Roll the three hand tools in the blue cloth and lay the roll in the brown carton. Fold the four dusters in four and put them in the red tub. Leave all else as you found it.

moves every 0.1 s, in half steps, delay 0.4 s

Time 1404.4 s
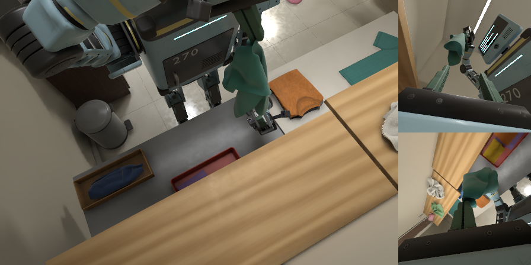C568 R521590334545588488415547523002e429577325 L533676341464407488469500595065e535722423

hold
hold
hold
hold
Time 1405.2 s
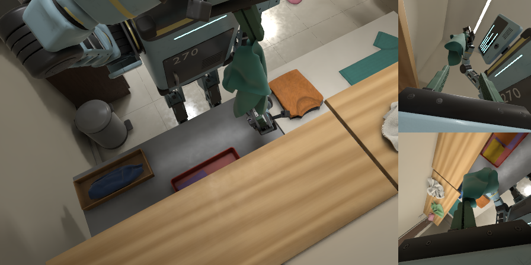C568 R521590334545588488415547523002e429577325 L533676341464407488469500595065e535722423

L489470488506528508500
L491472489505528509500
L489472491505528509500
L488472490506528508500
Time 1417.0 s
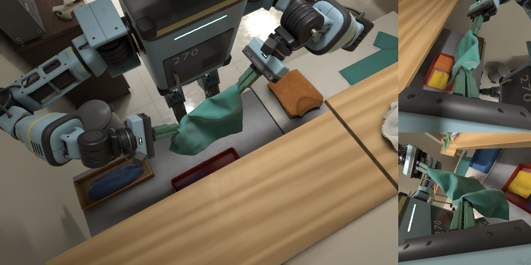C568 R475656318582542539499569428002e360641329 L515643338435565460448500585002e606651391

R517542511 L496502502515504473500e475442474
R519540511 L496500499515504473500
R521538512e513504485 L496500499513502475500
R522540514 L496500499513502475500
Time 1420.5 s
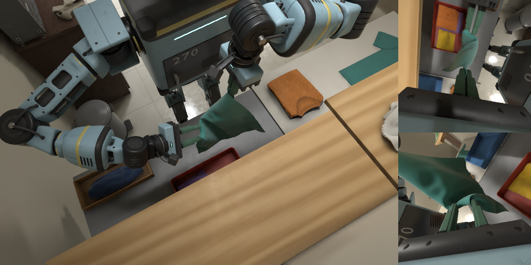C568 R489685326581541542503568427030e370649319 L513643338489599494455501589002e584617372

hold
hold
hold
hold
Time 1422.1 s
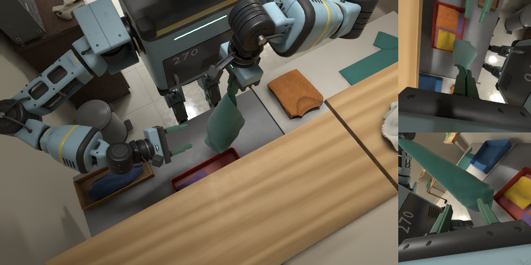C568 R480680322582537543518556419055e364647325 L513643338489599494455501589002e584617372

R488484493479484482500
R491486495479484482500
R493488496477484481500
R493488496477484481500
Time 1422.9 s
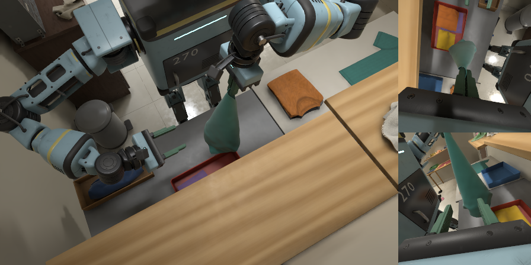C568 R474674319581529551547519414055e362646326 L513644338489599494455501589002e584617372

hold
hold
hold
hold
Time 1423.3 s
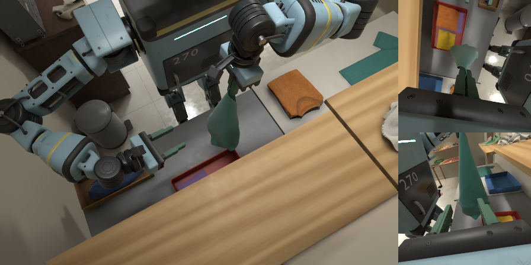C568 R474672318578528556558501418055e363647325 L513644338489599494455501589002e584617372

hold
hold
hold
hold
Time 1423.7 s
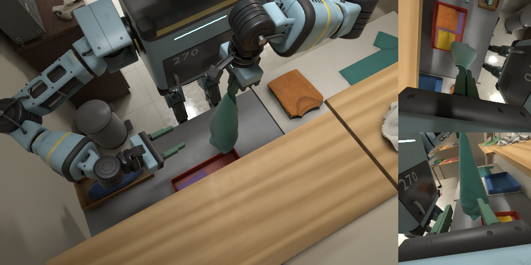C568 R474672318579527555557500418055e363647325 L513643338489599494455501589002e584617372

hold
hold
hold
hold
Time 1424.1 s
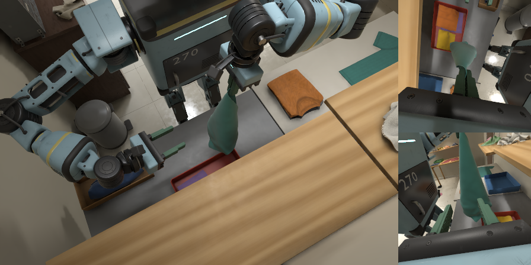C568 R474672318579527555557501418055e363647325 L513643338489599494455501589002e584617372

hold
hold
hold
hold
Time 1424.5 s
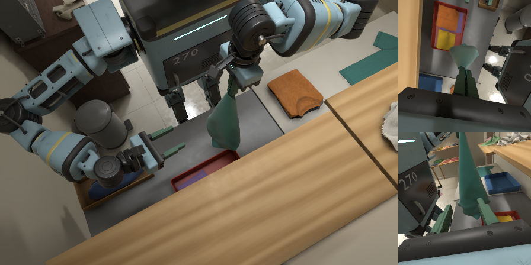C568 R474672318579528555557501418055e363647325 L513643338489599494455501589002e584617372

hold
hold
hold
hold
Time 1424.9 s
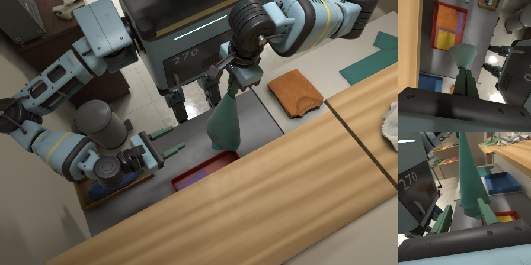C568 R474672318579528555557501418055e363647325 L513643338489599494455501589002e584617372

hold
hold
hold
hold
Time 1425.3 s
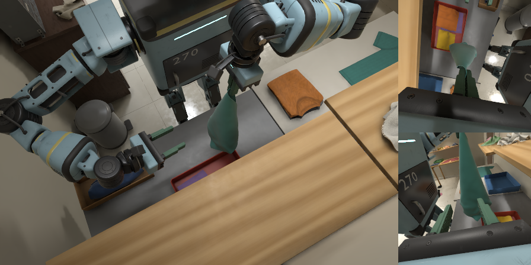C568 R474672318579528555557501418055e363647325 L513643338489599494455501589002e584617372

hold
hold
hold
hold
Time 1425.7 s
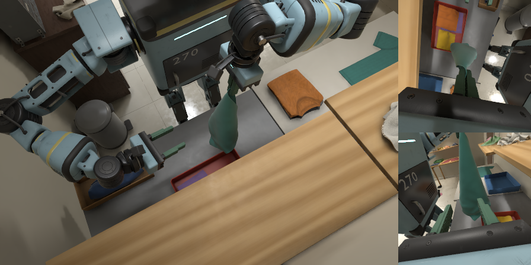C568 R474672318579528555557501418055e363647325 L513643338489599494455501589002e584617372

hold
hold
hold
hold
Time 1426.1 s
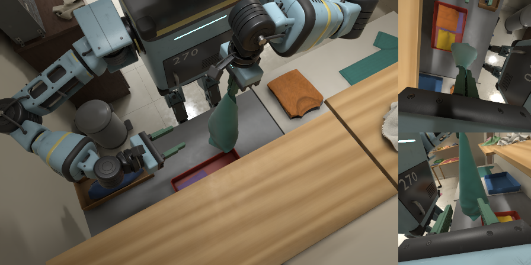C568 R474672318579528555557501418055e363647325 L513643338489599494455501589002e584617372

hold
hold
hold
hold
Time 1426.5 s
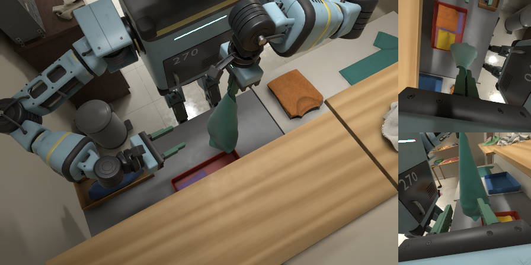C568 R474672318579528555557501418055e363647325 L513643338489599494455501589002e584617372

hold
hold
hold
hold
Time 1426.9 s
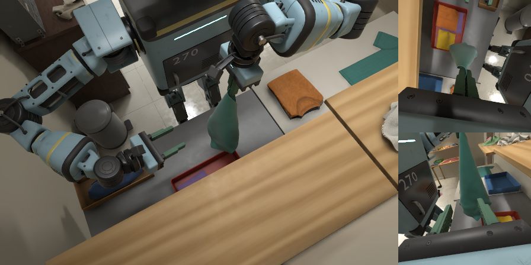C568 R474672318579528555557501418055e363647325 L513643338489599494455501589002e584617372

hold
hold
hold
hold
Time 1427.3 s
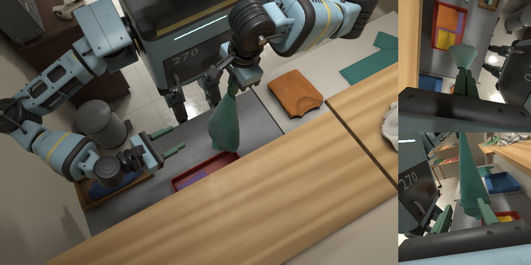C568 R474672318579528555557501418055e363647325 L513643338489599494455501589002e584617372

hold
hold
hold
hold
hold
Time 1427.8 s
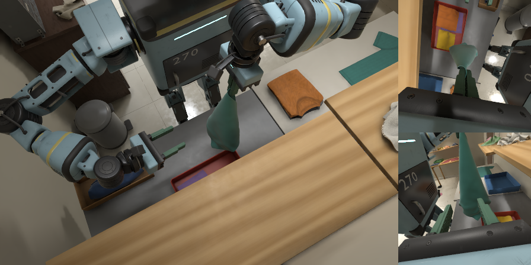C568 R474672318579528555557501418055e363647325 L513643338489599494455501589002e584617372

hold
hold
hold
hold
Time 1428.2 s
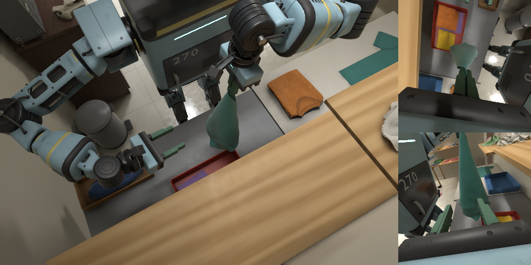C568 R474672318579528555557501418055e363647325 L513643338489599494455501589002e584617372

hold
hold
hold
hold
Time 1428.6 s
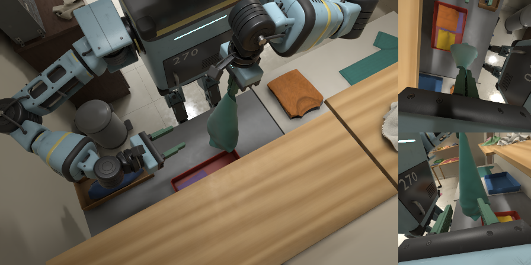C568 R474672318579528555557501418055e363647325 L513643338489599494455501589002e584617372

hold
hold
hold
L498500499501484498500e501476508
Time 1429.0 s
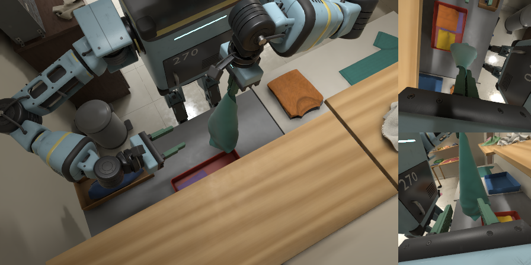C568 R474672318579528555557501418055e363647325 L513643338489599494455501589002e584617372

L500500497503470500500e501460517
L500498497502464501500
L500496497500464500500
L500500497501466498500
L500500497501466498500
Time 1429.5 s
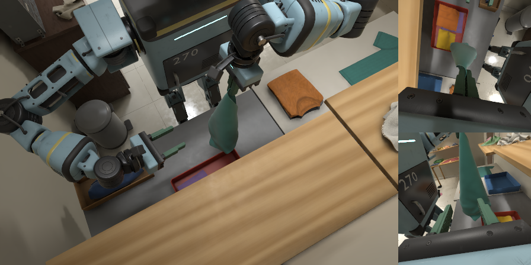C568 R474672318579528555557501418055e363647325 L513644338490599494451500587002e584615373

L500500497501464498500
L500500497501464498500
L500498497500466500500e495482506
L500498497500466500500
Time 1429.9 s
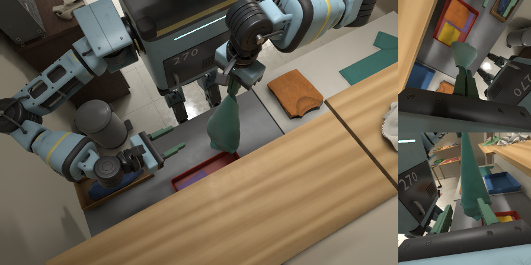C568 R474672318579528555557501418055e363647325 L513643337492599493432500573002e583610375

L500498497503464500500
L500500497503464500500
L500500497501466498500
L501500498500466500500
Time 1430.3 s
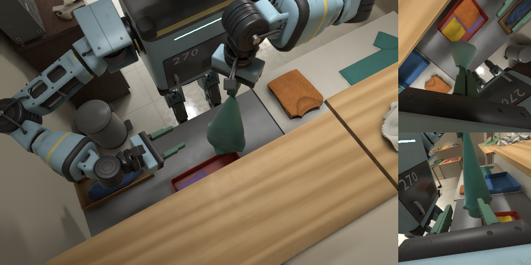C568 R474672318579527555557501418055e363647325 L512643336495600492413500549002e582607376

L501498498500464500500
L501498498501464498500
L500500497501464498500e489482504
L500500497501466498500
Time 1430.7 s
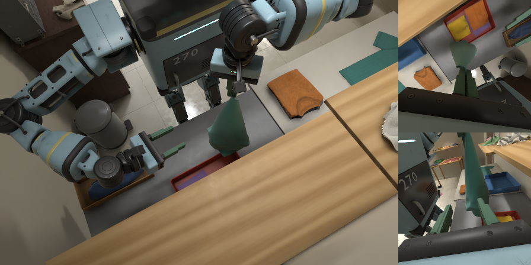C568 R474672318579527555557501418055e363647325 L512643336498600492403500524002e580604376

L500498497500466500500
L500498497502464501500
L500498497502464501500
L501500496500466500500
